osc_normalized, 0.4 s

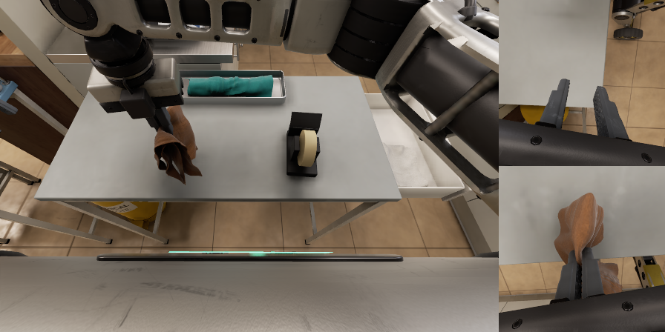R 346 157 944, 0 0 -100, 16 -99 0, 3. L 321 394 1001, 0 -24 -97, -98 17 -4, 30. Base. Head 0 62. Camera 104 0 1250, 47 0 -88, 0 -100 0

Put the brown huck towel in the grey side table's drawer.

[0.027, -0.061, 0.125, 0.000, 0.000, 0.000, 0.92, 0.000, 0.000, 0.000, 0.000, 0.000, 0.000, 0.45, 0.000, 0.000, 0.000, 0.000, 0.000]
